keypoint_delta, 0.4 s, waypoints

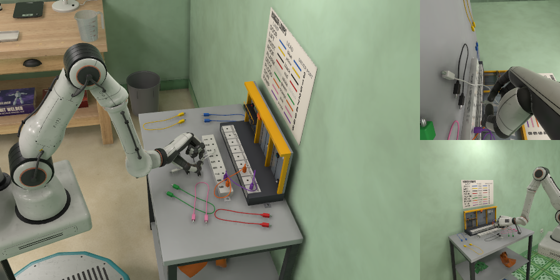R 28 1154 1221, 83 55 4, 15 -30 94, 0, tips 25 51 154, 28 79 157, 9 64 89, -15 61 79, -32 60 72. Base. Camera 2033, 3 65 76, 100 -4 0

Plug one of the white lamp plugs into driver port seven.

R528500529500477432508483432t502514494i502486492m500501500r500500499l501499501 B500500500
